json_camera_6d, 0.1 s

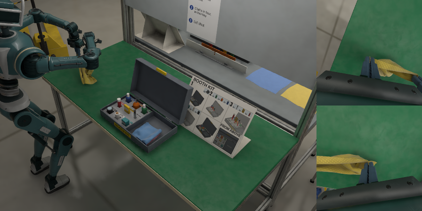R -440 -289 2126, 2 73 68, 94 22 -26, 2. L -572 -370 2209, 3 73 68, 87 32 -38, 2. Base. Camera 2094, 1 -76 -65
{"right": {"position": [-0.440, -0.289, 2.126], "rotation": [0.339, -0.647, 0.683, 0.941, 0.216, -0.262], "gripper": 0.002}, "left": {"position": [-0.572, -0.370, 2.209], "rotation": [0.493, -0.602, 0.628, 0.870, 0.318, -0.377], "gripper": 0.002}, "base": [0.000, 0.000, 0.000]}

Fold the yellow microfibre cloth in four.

{"right": {"position": [-0.440, -0.312, 2.110], "rotation": [0.296, -0.673, 0.678, 0.954, 0.181, -0.238], "gripper": 0.003}, "left": {"position": [-0.572, -0.396, 2.201], "rotation": [0.537, -0.604, 0.589, 0.843, 0.351, -0.408], "gripper": 0.004}, "base": [0.000, 0.000, 0.000]}
